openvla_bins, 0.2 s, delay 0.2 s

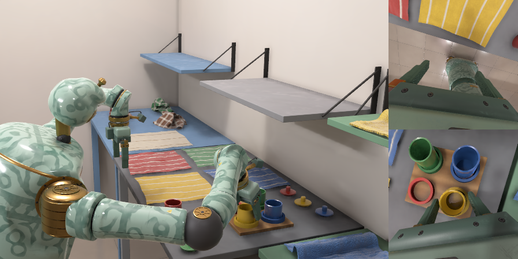R 157 243 1323, 28 77 57, 74 20 -64, 69. L -250 100 1512, -1 97 26, 39 24 -89, 110. Base. Camera 1408, 1 -97 -26

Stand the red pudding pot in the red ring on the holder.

126 121 123 128 128 128 160 128 128 128 128 128 128 255 128 128 128
